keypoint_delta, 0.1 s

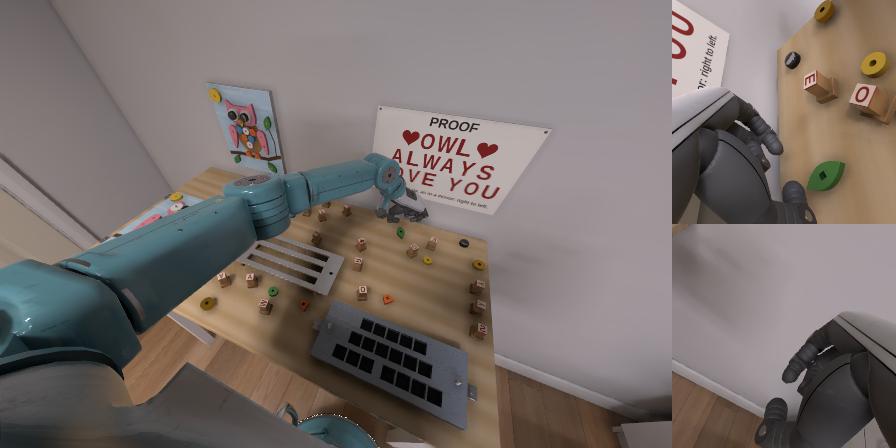R 531 354 -39, 0 100 0, 54 0 84, 9, tips 18 29 106, 18 64 108, 7 43 74. L 201 474 469, -1 98 19, -100 0 -6, 18, tips 17 -24 107, 17 -70 108, 7 -43 74. Base. Head 23 46. Camera 521, 0 72 70, 100 0 0

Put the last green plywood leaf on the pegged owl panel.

R500500500498500496503500504t500500500i501500500m500500500 L499504500505499500496499499t500500500i500500500m500500500 E500500
